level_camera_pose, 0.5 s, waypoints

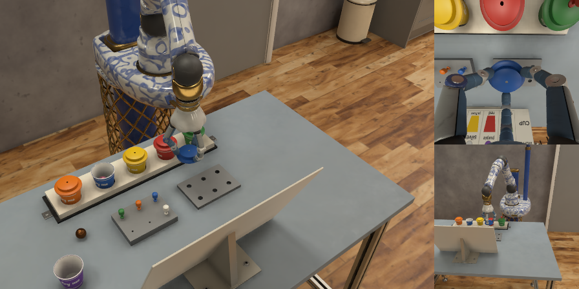R -47 825 910, 1 100 -1, 99 -1 13, 53, tips 0 -32 146, 30 18 147, -31 17 147. Base. Camera 949, 2 66 75, 100 -4 0
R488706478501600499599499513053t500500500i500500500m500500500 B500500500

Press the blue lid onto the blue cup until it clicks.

R444708468500600500599500513038t500509497i488493496m512493496
